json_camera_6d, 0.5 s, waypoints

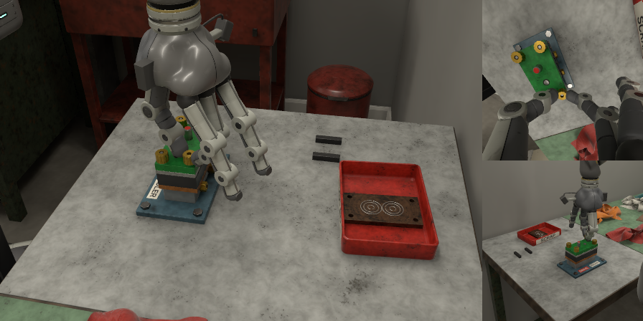R -70 -16 698, 3 80 61, 80 35 -50, 11, tips 0 -19 175, 30 99 175, 0 15 177, -30 97 176. Base. Camera 512, -3 -80 -60
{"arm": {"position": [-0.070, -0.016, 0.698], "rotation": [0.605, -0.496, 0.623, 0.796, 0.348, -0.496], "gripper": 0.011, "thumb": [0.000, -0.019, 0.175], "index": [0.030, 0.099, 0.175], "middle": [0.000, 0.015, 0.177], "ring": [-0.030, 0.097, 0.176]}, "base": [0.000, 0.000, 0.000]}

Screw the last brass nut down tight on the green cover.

{"arm": {"position": [-0.071, -0.016, 0.698], "rotation": [0.976, 0.112, -0.184, -0.214, 0.595, -0.775], "gripper": 0.000, "thumb": [0.000, -0.010, 0.172], "index": [0.030, 0.099, 0.175], "middle": [0.000, 0.000, 0.171], "ring": [-0.030, 0.097, 0.176]}, "base": [0.000, 0.000, 0.000]}
